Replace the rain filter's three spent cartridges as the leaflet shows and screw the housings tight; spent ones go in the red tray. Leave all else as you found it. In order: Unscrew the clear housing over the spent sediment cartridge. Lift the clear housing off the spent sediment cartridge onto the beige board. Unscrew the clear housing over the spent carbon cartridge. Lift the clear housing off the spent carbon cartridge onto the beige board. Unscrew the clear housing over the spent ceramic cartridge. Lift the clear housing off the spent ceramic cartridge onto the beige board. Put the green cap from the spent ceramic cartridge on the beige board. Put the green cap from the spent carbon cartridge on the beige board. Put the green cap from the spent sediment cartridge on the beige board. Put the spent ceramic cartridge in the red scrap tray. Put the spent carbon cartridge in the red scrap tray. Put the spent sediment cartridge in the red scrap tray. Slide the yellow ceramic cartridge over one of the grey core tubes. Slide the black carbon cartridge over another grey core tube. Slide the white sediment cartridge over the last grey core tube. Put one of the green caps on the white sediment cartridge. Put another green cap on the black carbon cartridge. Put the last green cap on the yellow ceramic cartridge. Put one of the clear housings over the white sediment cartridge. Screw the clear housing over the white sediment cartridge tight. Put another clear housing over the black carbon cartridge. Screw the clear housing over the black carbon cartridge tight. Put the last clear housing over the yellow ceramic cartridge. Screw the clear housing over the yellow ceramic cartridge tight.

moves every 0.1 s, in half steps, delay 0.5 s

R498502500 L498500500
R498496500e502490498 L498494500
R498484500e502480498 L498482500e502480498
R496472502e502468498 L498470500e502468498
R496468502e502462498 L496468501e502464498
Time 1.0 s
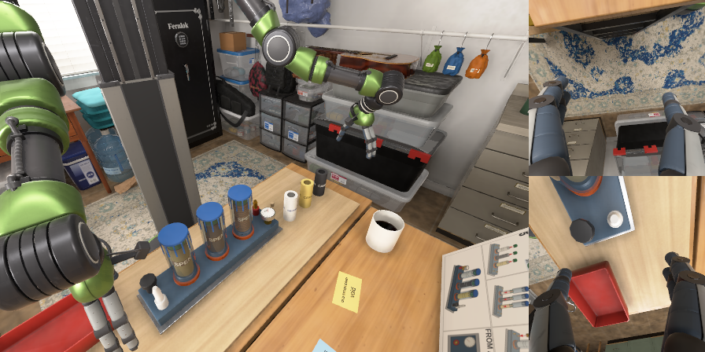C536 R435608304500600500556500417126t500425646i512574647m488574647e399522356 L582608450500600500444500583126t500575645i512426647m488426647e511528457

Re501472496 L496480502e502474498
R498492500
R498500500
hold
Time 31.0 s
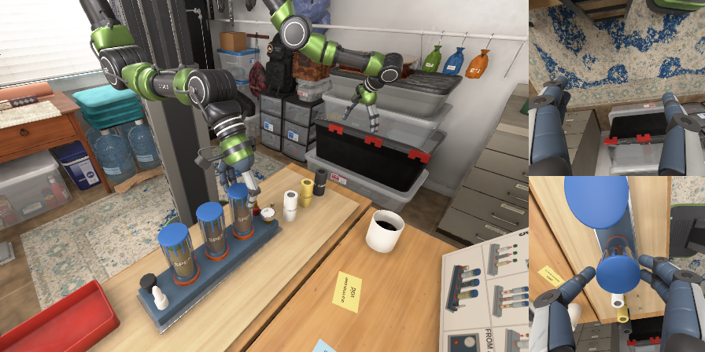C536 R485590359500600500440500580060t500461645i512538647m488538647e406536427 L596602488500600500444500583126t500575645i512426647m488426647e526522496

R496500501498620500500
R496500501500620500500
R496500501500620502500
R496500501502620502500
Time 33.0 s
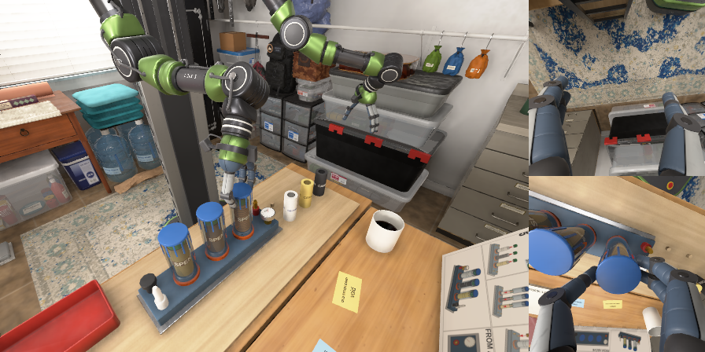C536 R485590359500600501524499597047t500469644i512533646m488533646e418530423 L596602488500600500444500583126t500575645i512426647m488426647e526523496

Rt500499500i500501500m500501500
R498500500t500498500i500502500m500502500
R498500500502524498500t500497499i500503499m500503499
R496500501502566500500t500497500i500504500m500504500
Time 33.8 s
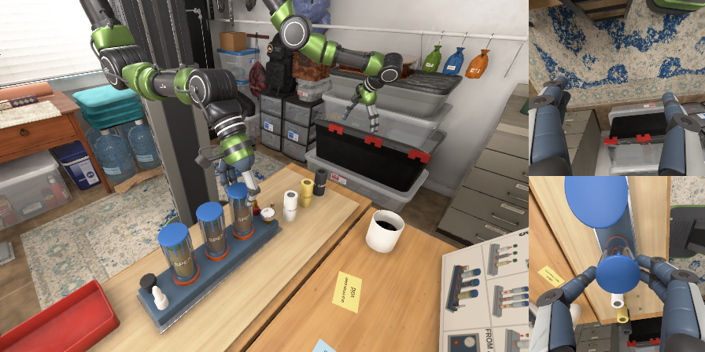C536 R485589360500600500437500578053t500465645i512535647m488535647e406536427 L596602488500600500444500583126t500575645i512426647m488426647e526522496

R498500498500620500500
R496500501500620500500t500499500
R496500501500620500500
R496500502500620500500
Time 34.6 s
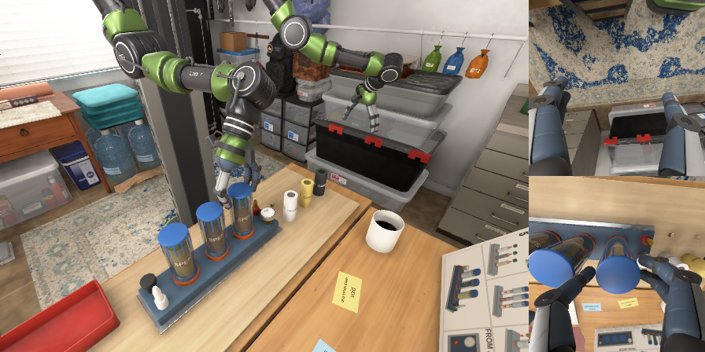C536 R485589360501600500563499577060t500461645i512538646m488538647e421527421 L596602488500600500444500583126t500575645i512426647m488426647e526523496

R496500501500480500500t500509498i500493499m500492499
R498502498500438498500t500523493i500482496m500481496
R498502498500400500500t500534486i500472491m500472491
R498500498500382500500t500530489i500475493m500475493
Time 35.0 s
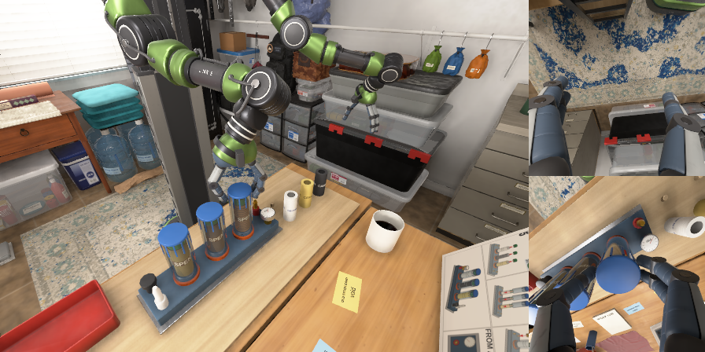C536 R485589360500600500594500534053t500464645i512534647m488535647e430518414 L596602488500600500444500583126t500575645i512426647m488426647e526523496

R498500500498378500500t500528490
R498500500498376500500t500525492i500477494m500477494
R498500500498376498500t500523494i500479495m500479495
R498500500498376498500t500522494i500480495m500480495
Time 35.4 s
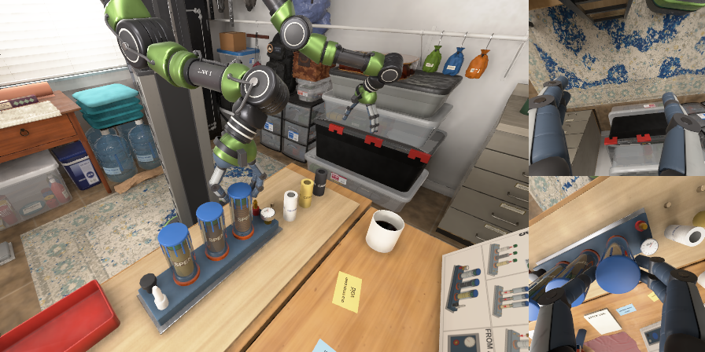C536 R485590360500600500585499553048t500468645i512533646m488533647e429520415 L596602488500600500444500583126t500575645i512426647m488426647e526523496

R498500502498378498500t500521495i500481496m500481496
R498500502498378500500t500521495i500482496m500482496
R500500500498402498500t500511498i500491499m500491499
R498502500500444498500t500501500i500501500m500501500
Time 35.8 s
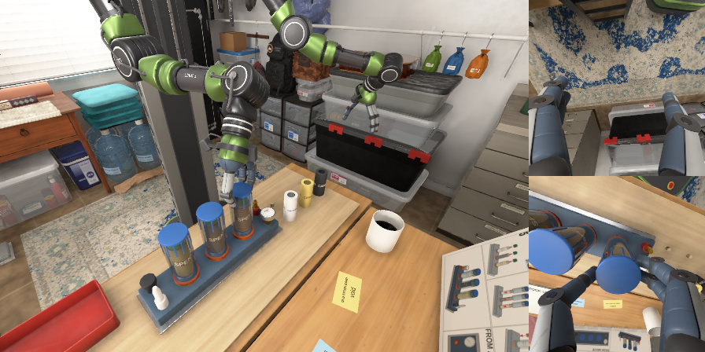C536 R485589359500600501524499597047t500468644i512532646m488533647e418530423 L596602488500600500444500583126t500575645i512426647m488426647e526523496

R498502500t500499500i500502500m500502500
R498502500t500498500i500502500m500503500
Rt500497500i500503500m500503500
Rt500495500i500504500m500504500
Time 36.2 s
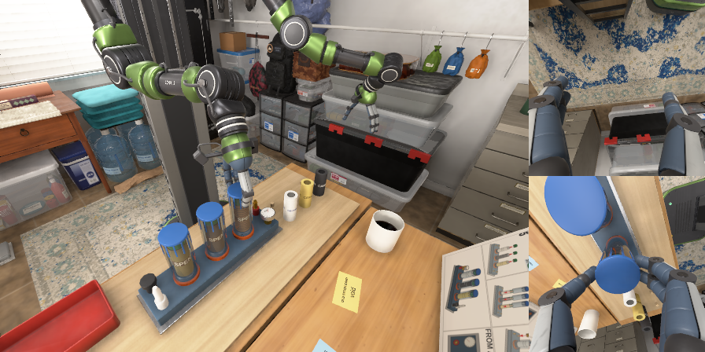C536 R485589360499600500450500586048t500467645i512532646m488532647e408535427 L596602488500600500444500583126t500575645i512426647m488426647e526523496

Ri500504500
Ri500502500
hold
R496502501500506500500
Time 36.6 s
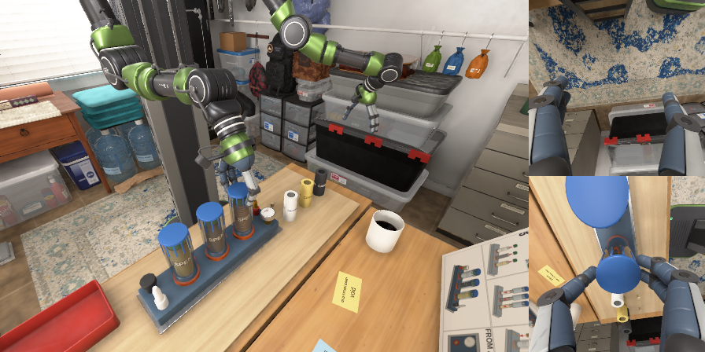C536 R486589359500600500437500577053t500465645i512535647m488536647e406536427 L596602488500600500444500583126t500575645i512426647m488426647e526522496

R496502501500542500500
R496502501500582500500
R498500500500610500500
R498500500500618500500
R498498498498620500500
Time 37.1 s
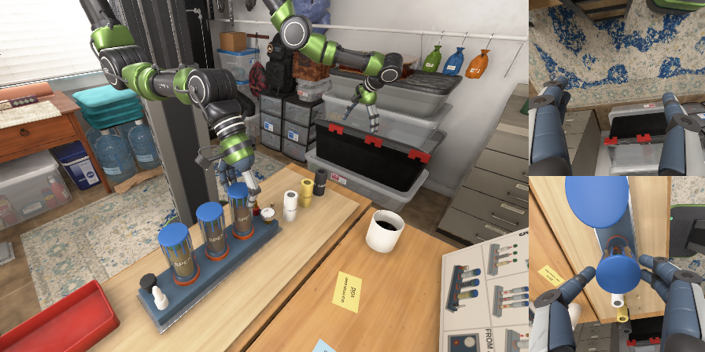C536 R485589359500600500437500578060t500461645i512538647m488539647e406536427 L596602488500600500444500583126t500575645i512426647m488426647e526522496

R496500501498622500500
R496500499498622500500
R496500501500620500500
R496500501500620500500
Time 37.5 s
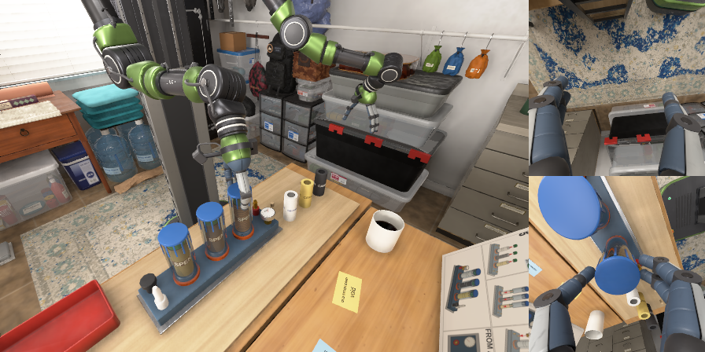C536 R485590360500600501482499598060t500461645i512538647m488539647e412534426 L596602488500600500444500583126t500575645i512426647m488426647e526522496

R496500502500614502500t500504501i500496500m500496500
R496498501500580502500t500505501i500495500m500495500
R496496501500540502500t500505500i500495500m500495500
R494498501502514500500t500505500i500495500m500495500
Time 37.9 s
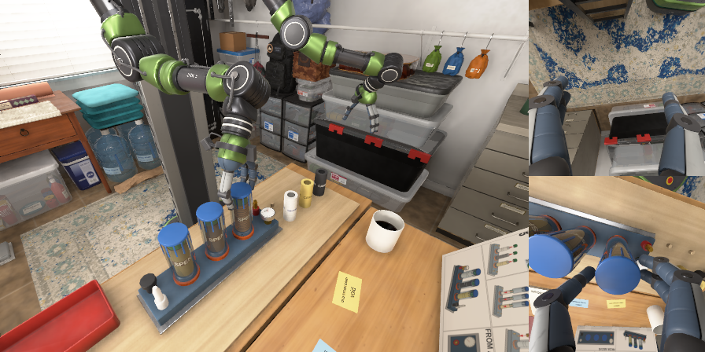C536 R485590360501600500547500588060t500461645i512538647m488539647e420529422 L596602488500600500444500583126t500575645i512426647m488426647e526523496

R496500501500498500500t500504499i500497499m500496499
R496500499500460498500t500517495i500487497m500486497
R498502498500418498500t500529490i500477494m500476494
R498500500500388500500t500530488i500475493m500475493
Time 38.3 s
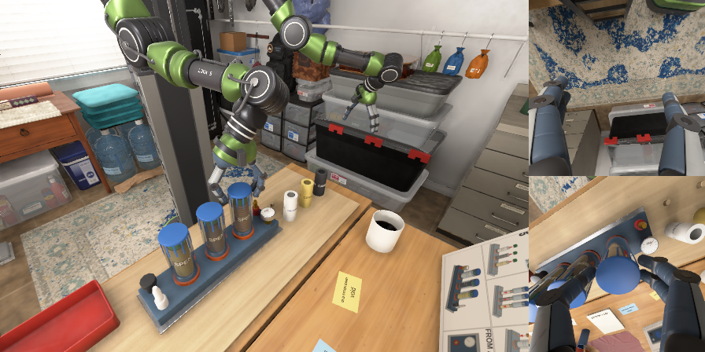C536 R485589360500600499592500539055t500464646i512536647m488536647e430519414 L596602488500600500444500583126t500575645i512426647m488426647e526523496

R498500500500378500500t500529490i500475493m500475493
R498500500498376500500t500526491i500477494m500477494
R498500502498376500500t500524493i500478495m500478495
R498500502498376498500t500523493i500479495m500479495
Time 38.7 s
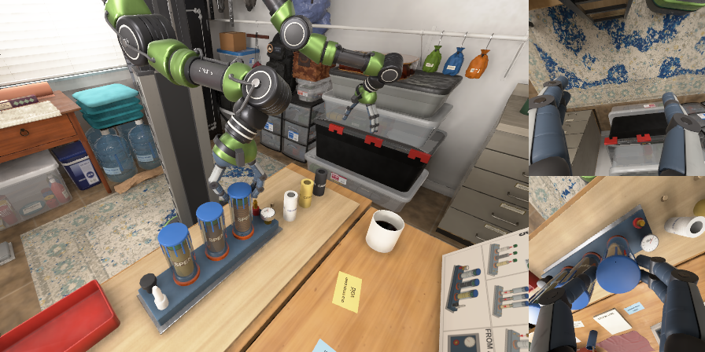C536 R485589360500600500592500540049t500468645i512534646m488534647e429519414 L596602488500600500444500583126t500575645i512426647m488426647e526523496

R498500502500376498500t500522493i500480495
R498500502500378498500t500522494i500481496m500481496
R498500502498384498500t500517496i500486497m500486497
R498500500498422496500t500506499i500495499m500495499
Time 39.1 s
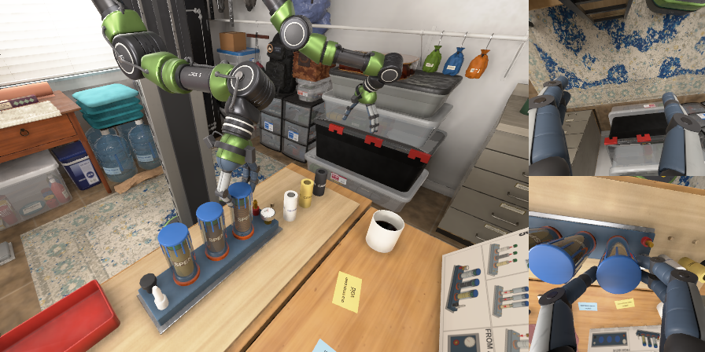C536 R485589359500600501542499591047t500469644i512533646m488533646e419529422 L596602488500600500444500583126t500575645i512426647m488426647e526523496

Rt500499500i500501500m500501500
R496500501502492498500t500498500i500502500m500502500
R498500500502508500500t500497500i500503500m500503500
R496500501502544500500t500497500i500504500m500504500
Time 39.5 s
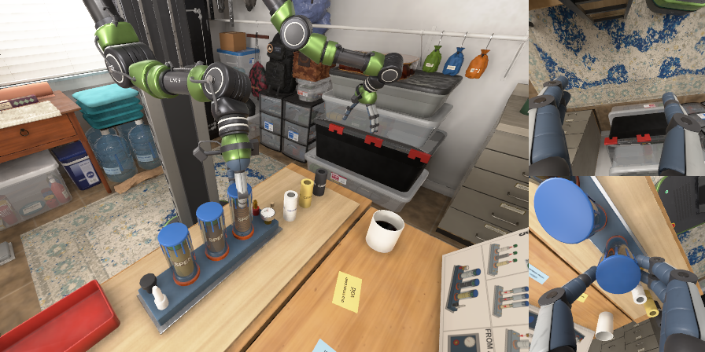C536 R485589359499600501466499594047t500468645i512532646m488533647e409535426 L596602488500600500444500583126t500575645i512426647m488426647e526523496

R496500501500584500500t500495500i500504500m500504500
R496502501500610500500t500496500m500502500
R498500500498618500500i500501500
R498500500498620500500
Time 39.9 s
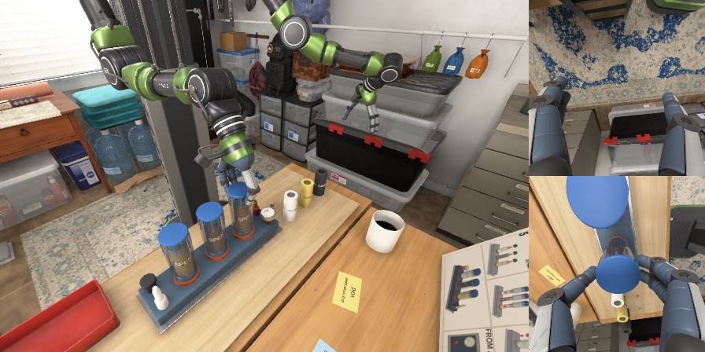C536 R485589359500600500437500577051t500466645i512534646m488534647e406536427 L596602488500600500444500583126t500575645i512426647m488426647e526523496

R498500500500620500500
R496500501500620500500
R496500501500620500500
R496500501500620502500
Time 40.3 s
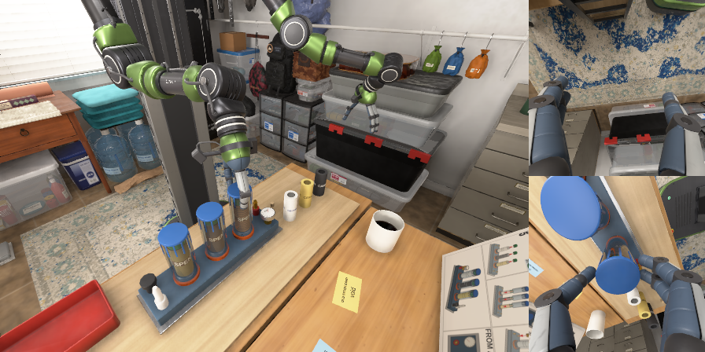C536 R485589360500600501474499597060t500461645i512538646m488538647e409535426 L596602488500600500444500583126t500575645i512426647m488426647e526522496

R496500501500614502500t500504500i500496500m500496500
R496498501500578502500t500505500i500495500m500495500
R496500501500540500500m500495500
R496500501500514500500t500505500i500495500m500495500
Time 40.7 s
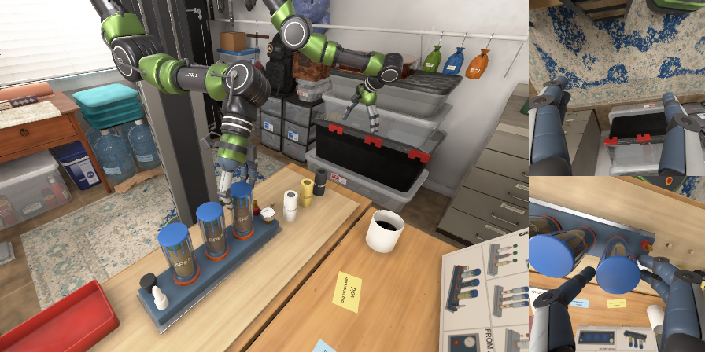C536 R485589360501600500555499583060t500461645i512538646m488538647e422526420 L596602488500600500444500583126t500575645i512426647m488426647e526523496

R496500501500500500500t500503500i500497500m500497500
R496500501500460500500t500515497i500489498m500488498
R498502498500416500500t500527491i500478494m500477494
R498502498500388500500t500533486i500472491m500472491
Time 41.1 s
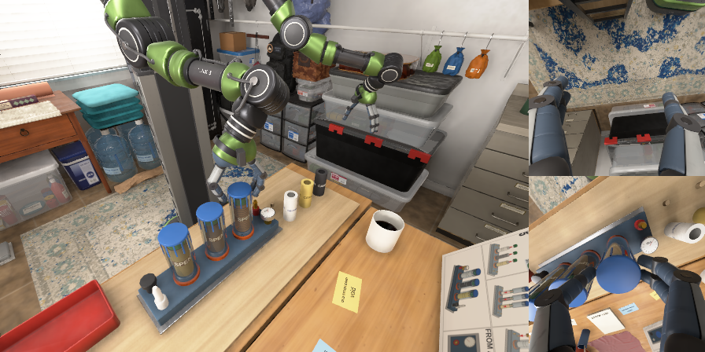C536 R485589360500600500593500536054t500464645i512535646m488535647e430518414 L596602488500600500444500583126t500575645i512426647m488426647e526523496

R498500500500378500500t500529489i500475493m500475493
R498500500498378498500t500528490
R498500500498376498500t500526492i500477494m500476494
R498500502498376498500t500524493i500478495m500477495
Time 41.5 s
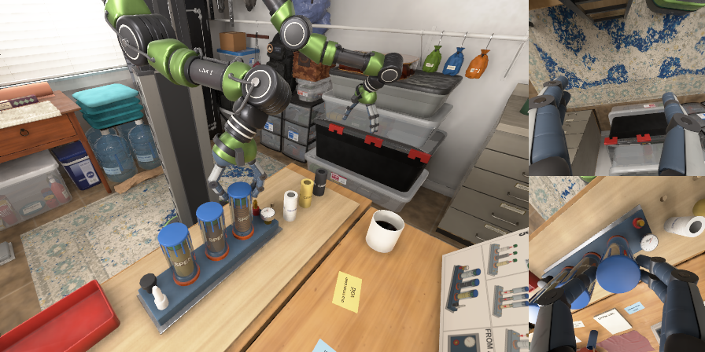C536 R485589360500600500589500546049t500468645i512533646m488533647e427521416 L596602488500600500444500583126t500575645i512426647m488426647e526523496

R498500502498376500500t500523493i500479495m500478495
R498500502498378498500t500523493m500479495
R498500502500384498500t500522494i500481496m500480495
R498498500500420498500t500521494i500482496m500481495
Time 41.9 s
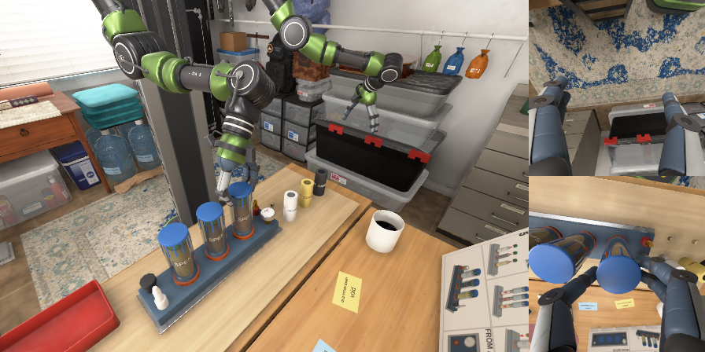C536 R485589359500600501533499594047t500469644i512533646m488533646e416531424 L596602488500600500444500583126t500575645i512426647m488426647e526523496

R498494498500460498500m500482496
Rt500520495
Ri500483496
hold
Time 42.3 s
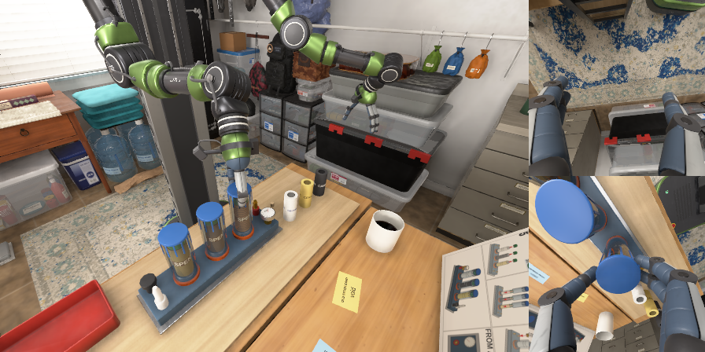C536 R485589360499600500466499594047t500468644i512532646m488533647e409535427 L596602488500600500444500583126t500575645i512426647m488426647e526523496

Rm500483496
Rt500519495
R498496500
R498476500
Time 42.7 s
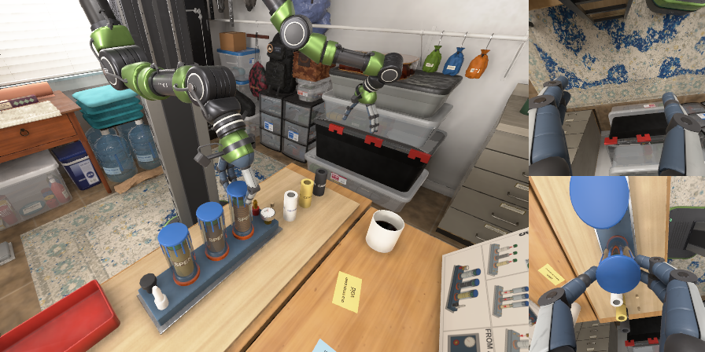C536 R485588359500600500435500576047t500468644i512533646m488533647e406536427 L596602488500600500444500583126t500575645i512426647m488426647e526522496

R498450500
R498416500
R498390502
R498378502
R497382504
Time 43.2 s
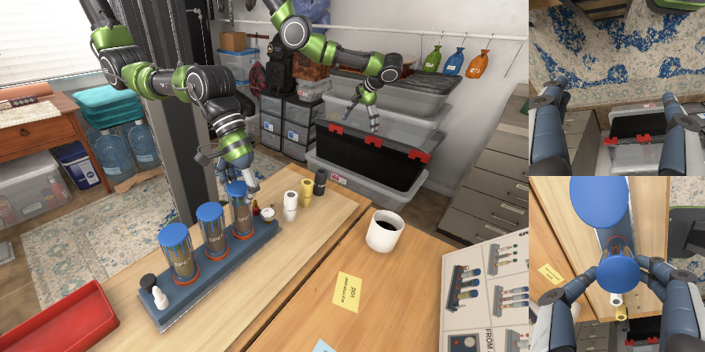C536 R485588359500600500435500576048t500468645i512533646m488533647e406536427 L596602488500600500444500583126t500575645i512426647m488426647e526523496

R497406521
R496440545
R496486577
R497522601
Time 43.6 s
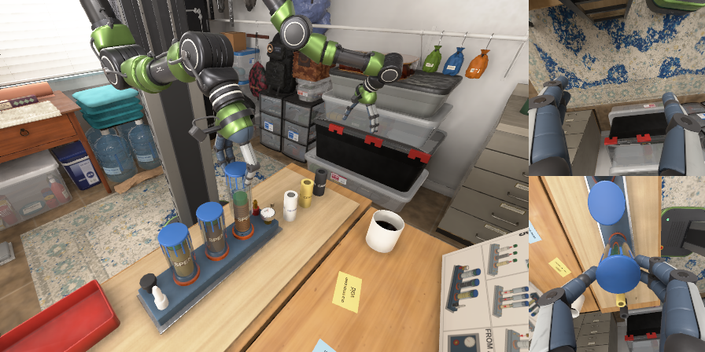C536 R485572359500600500435500576048t500468645i512533646m488533647e407536426 L596602488500600500444500583126t500575645i512426647m488426647e526522496

R497550615
R496564613
R497580603
R497594589
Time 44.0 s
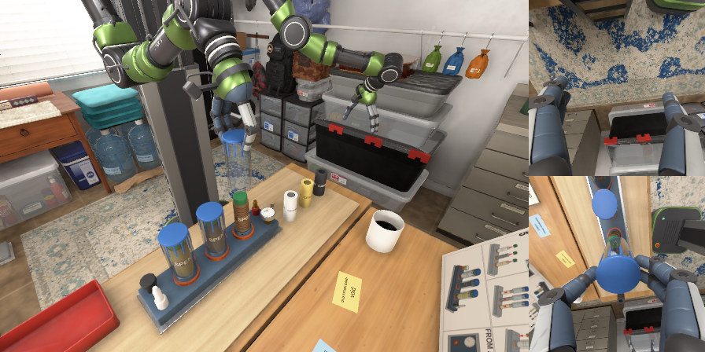C536 R485556364500600500435500576048t500468645i512533646m488533647e409534425 L596602488500600500444500583126t500575645i512426647m488426647e526522496

R497610567
R498618545
R497612525
R497596510
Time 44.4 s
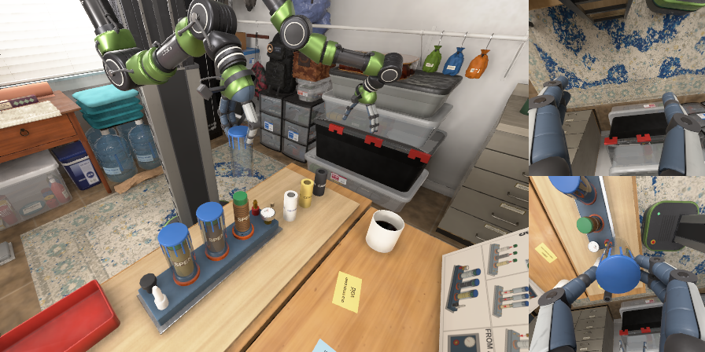C536 R485565385500600500435500576048t500468645i512533646m488533647e403539435 L596602488500600500444500583126t500575645i512426647m488426647e526523496

R496572502
R496550501
R496530501
R498516502
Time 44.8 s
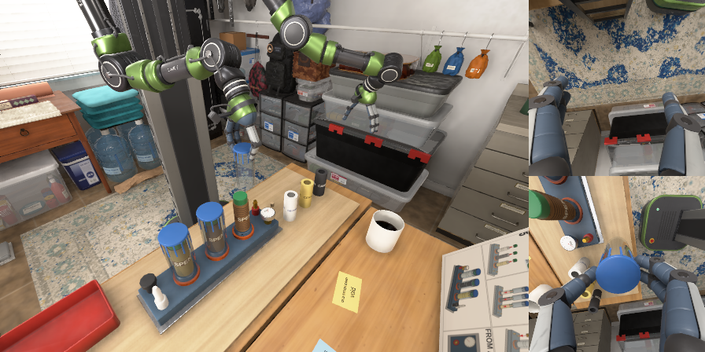C536 R485585396500600500435500576048t500468645i512533646m488533647e395542442 L596602488500600500444500583126t500575645i512426647m488426647e526522495

R498508500
hold
hold
hold
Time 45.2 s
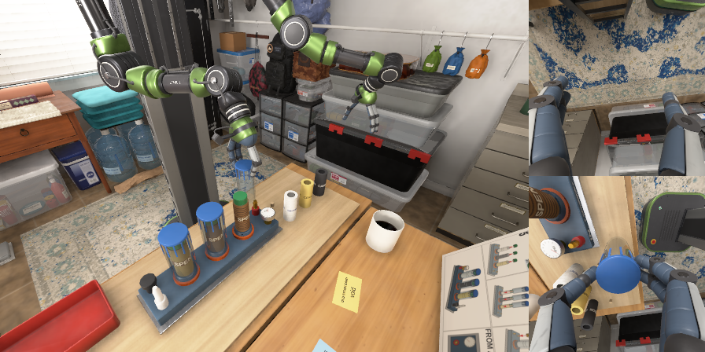C536 R485598397500600500435500576048t500468645i512533646m488533647e393542443 L596602488500600500444500583126t500575645i512426647m488426647e526522495

R496508502
R496516502
R496520502
R498518500t500515497i500487498m500487498
Rt500505499i500496499m500495499
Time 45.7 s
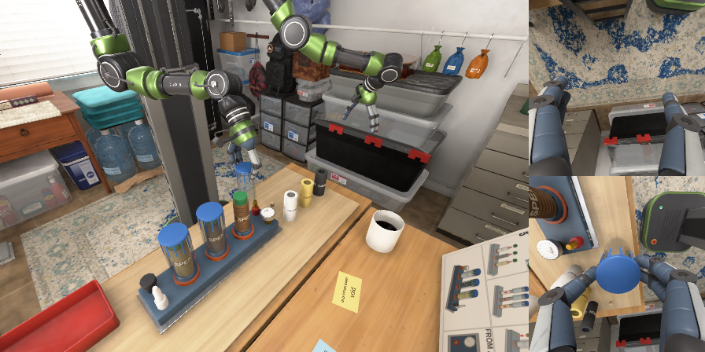C536 R485599397500600500435500576048t500468645i512533646m488533647e393542443 L596602488500600500444500583126t500575645i512426647m488426647e526522495

R498506500t500499500i500501500m500501500
Rt500498500i500502500m500502500
R498502500500502500500t500497500i500503500m500503500
Rt500496500i500504500m500504500
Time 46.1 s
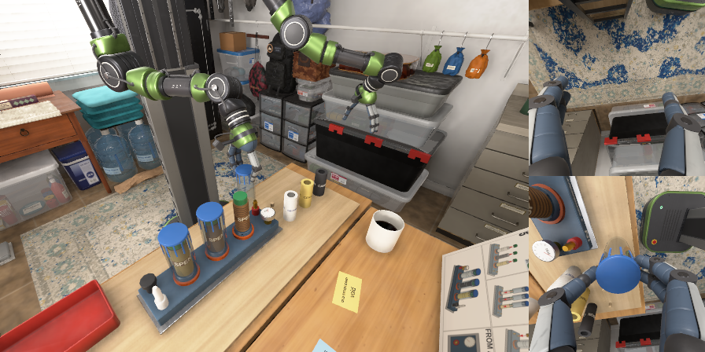C536 R485601397500600500435500576048t500468645i512533646m488533647e393542443 L596602488500600500444500583126t500575645i512426647m488426647e526522495

Rt500491500i500508500m500507500
Rt500493501i500506500
hold
hold
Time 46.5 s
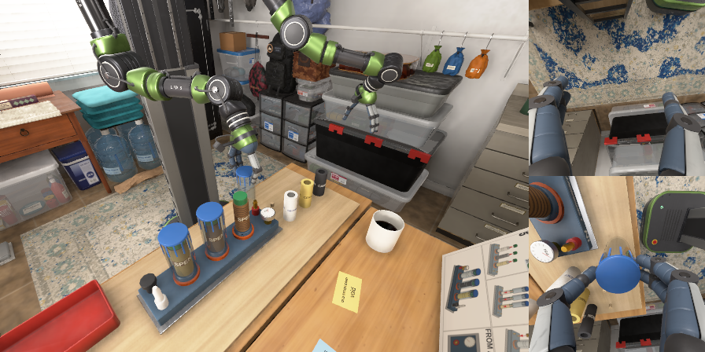C536 R485602397500600500435500576052t500466645i512534646m488535647e394542443 L596602488500600500444500583126t500575645i512426647m488426647e526522495

hold
hold
R496480501
R496456499
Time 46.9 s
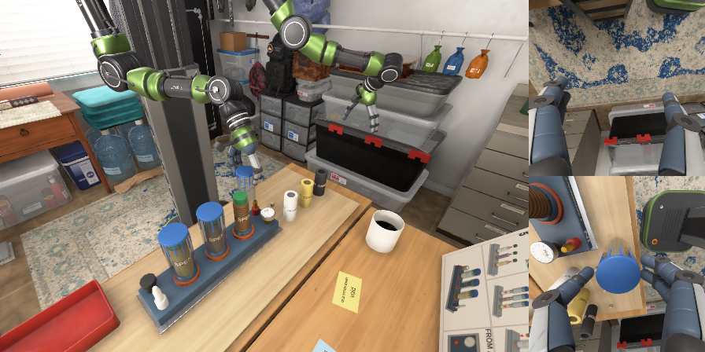C536 R485602397500600500436500577066t500458645i512541646m488541647e394542443 L596602488500600500444500583126t500575645i512426647m488426647e526522495

R495432491500512500500
R492424481500524500500
R486430457500534500500
R480444436500538500500
R475462418500542500500
R473476413500542500500
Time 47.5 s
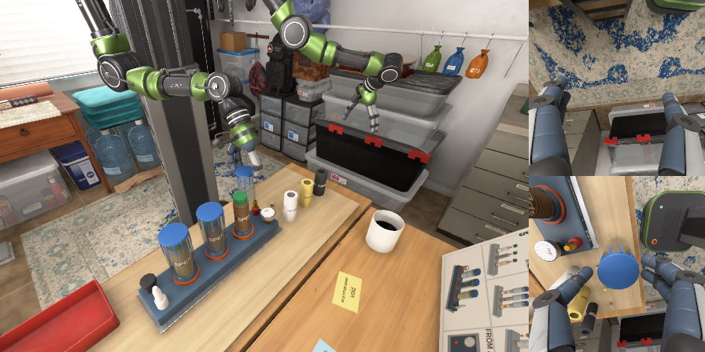C536 R485597397500600500436500577067t500457646i512542646m488542647e394542443 L596602488500600500444500583126t500575645i512426647m488426647e526522495

R472484411500544500500
R470488411498544502500
R472488409498542502500
R472490409498542500500
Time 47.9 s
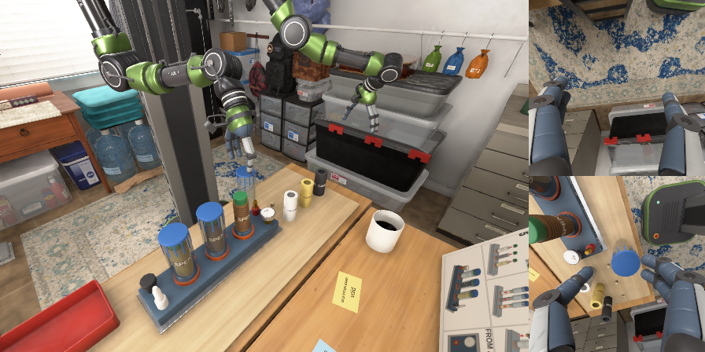C536 R483586390500600500451500587068t500457646i512542646m488542647e396541441 L596602488500600500444500583126t500575645i512426647m488426647e526522495

R472490409500542500500
R470490409500542500500
R473492415500540500500
R476498424498536500500
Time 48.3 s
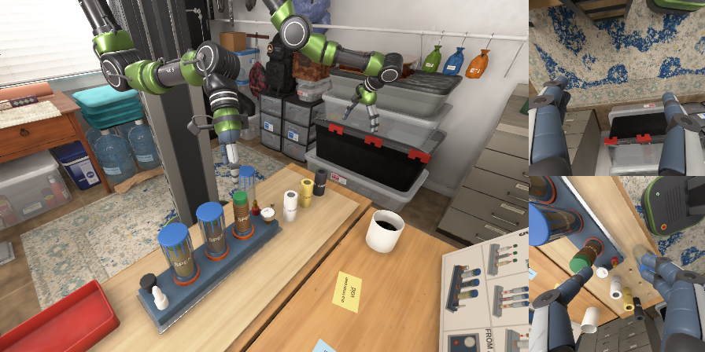C536 R478582372500600500480500598068t500457646i512542646m488542647e402539433 L596602488500600500444500583126t500575645i512426647m488426647e526522495

R481504444498528500500
R485506462498520500500
R489508477500512500500
R495506489500506500500
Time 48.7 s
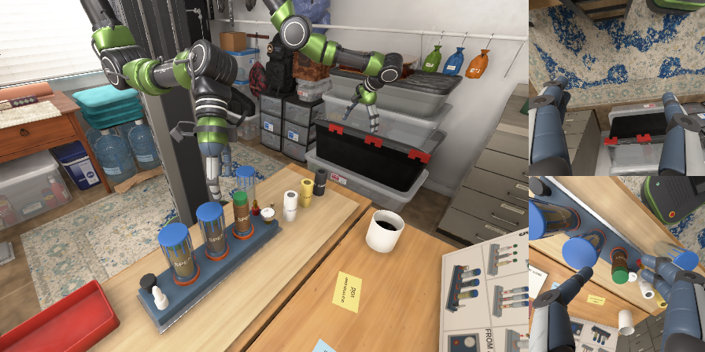C536 R474580357500600501503499600068t500457646i512542646m488542647e406536427 L596602488500600500444500583126t500575645i512426647m488426647e526522496

hold
R498502498
hold
hold
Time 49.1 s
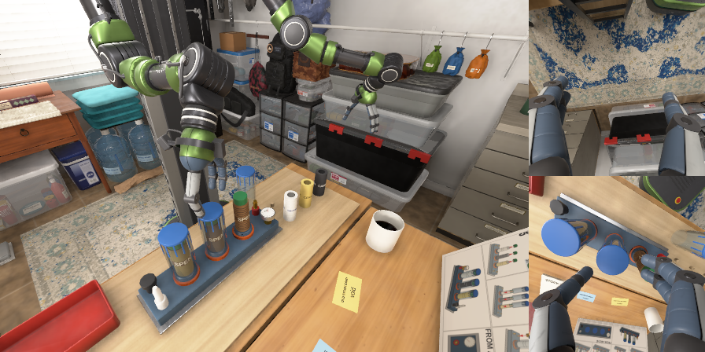C536 R471580345500600500524500597068t500457646i512542646m488542647e410532419 L596602488500600500444500583126t500575645i512426647m488426647e526523496

hold
R496516502
R496530502
R496544502
R498548500t500504500i500496500m500496500
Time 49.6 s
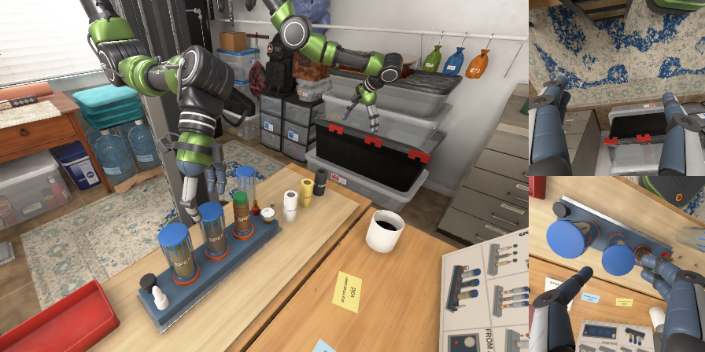C536 R471581344500600500525500597068t500457646i512542646m488542647e411532419 L596602488500600500444500583126t500575645i512426647m488426647e526523496

R496542501t500512500i500488500m500488500
R498530500t500505500i500497500m500497500
R496516502t500510498i500492499m500492499
Rt500521494i500483497m500483496
R498504500t500534487i500472492m500472492
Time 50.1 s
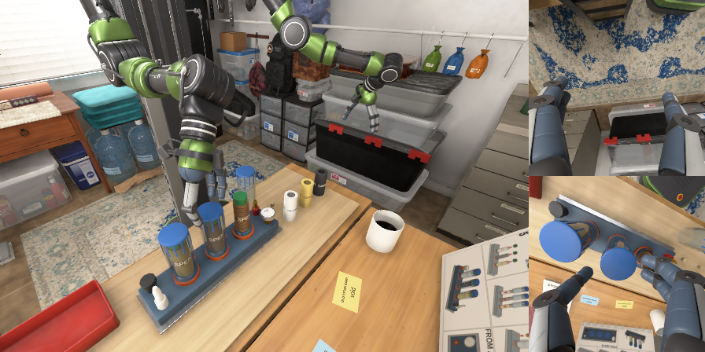C536 R471586344500600500525500597067t500457646i512542646m488542647e411532419 L596602488500600500444500583126t500575645i512426647m488426647e526523496

Rt500535486i500471492m500471492
Rt500535485i500470491m500470491
R498500500498494500500t500533487i500471492m500471492
R498502500498456500500m500472492
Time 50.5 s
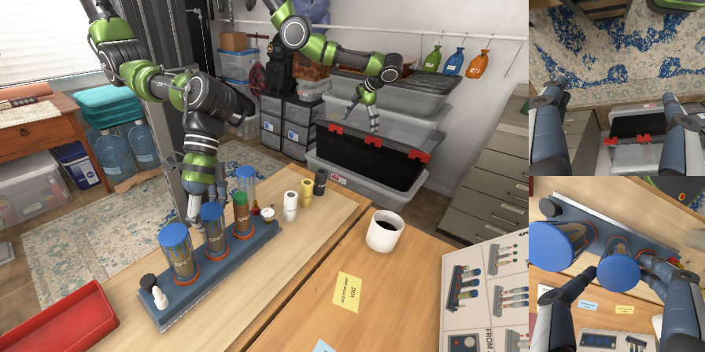C536 R471591344500600500525500597053t500465645i512535646m488535647e411532419 L596602488500600500444500583126t500575645i512426647m488426647e526522496

R498502502500414500500t500532488i500472492
R498502502500384498500
R498502500498382498500t500524492i500479495m500480495
R498502500498418498500t500509498i500493499m500493499
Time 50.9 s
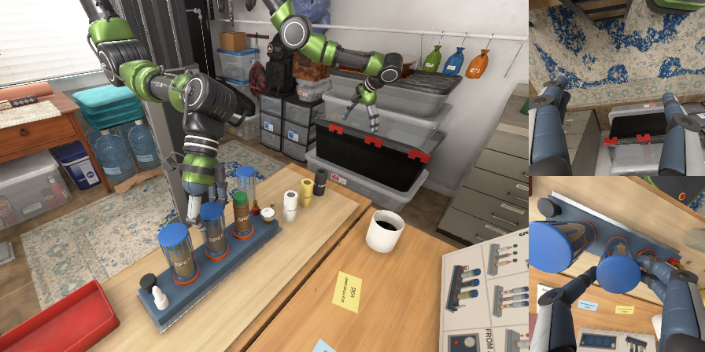C536 R471591344500600501525499597047t500469644i512533646m488533646e411532419 L596602488500600500444500583126t500575645i512426647m488426647e526523496

Rt500499500i500501500m500501500
R498502500t500498500i500502500m500502500
Rt500497500i500503500m500503500
Rt500497500i500504500m500504500
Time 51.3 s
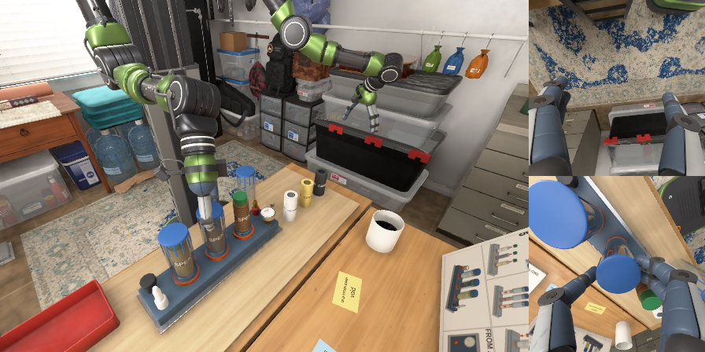C536 R471591344499600501473499596047t500469644i512532646m488532646e406535421 L596602488500600500444500583126t500575645i512426647m488426647e526522496

Rt500497500
Rt500497500i500502500m500502500
R496500501500506498500t500497501
R496500501500542500500
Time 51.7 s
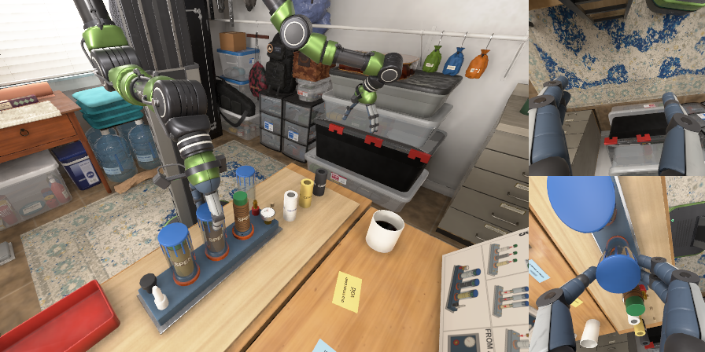C536 R471591344500600500449500586052t500466644i512535646m488535646e403536422 L596602488500600500444500583126t500575645i512426647m488426647e526522496

R496502501500582500500
R498502500500610500500
R498500500498618500500
R498500498498622500500t500499500
R498500498498622500500
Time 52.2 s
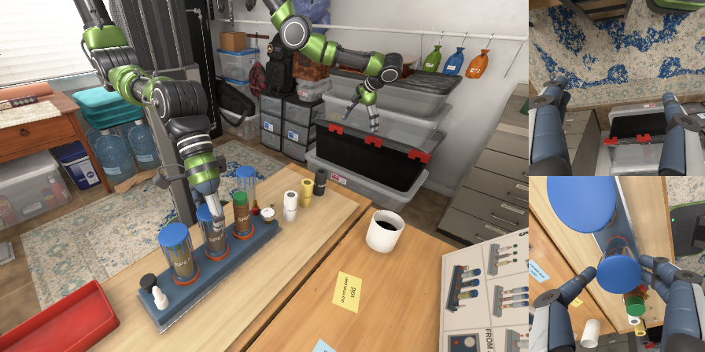C536 R471591344500600500450500586058t500462644i512538646m488538646e402536422 L596602488500600500444500583126t500575645i512426647m488426647e526522496

R496500499500620500500
R496500501500620500500
R496500502500620500500
R494500503500614502500t500504500i500496500m500496500
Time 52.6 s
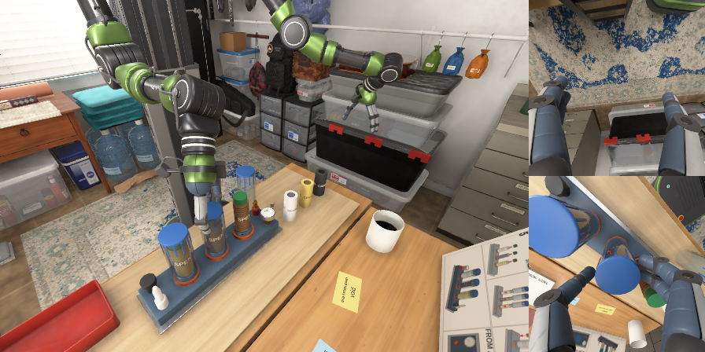C536 R470591344500600501507499600060t500461645i512538646m488538646e408533420 L596602488500600500444500583126t500575645i512426647m488426647e526522496

R496498501500580502500i500495500m500495500
R496498501500542502500t500505500
Rt500505500i500495500m500495500
R496500501500498500500t500503500i500498500m500498500
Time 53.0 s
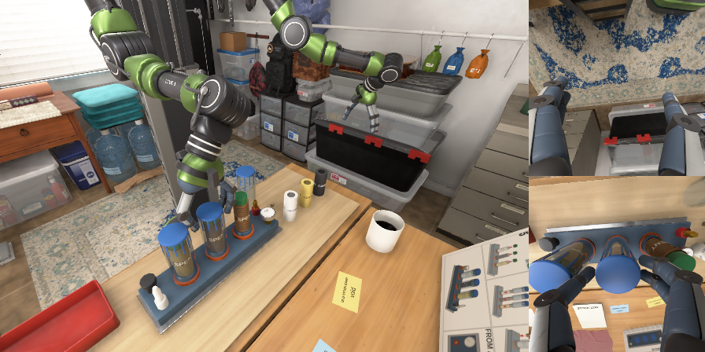C536 R471591344501600500574499568060t500461645i512538646m488538646e418526413 L596602488500600500444500583126t500575645i512426647m488426647e526523496

R496500499500460498500t500514497i500489498m500489498
R496500499500418498500t500527491i500478495m500478495
R496500499500388500500t500534486i500472492m500472492
R498500500500378500500t500530489i500474493m500474493
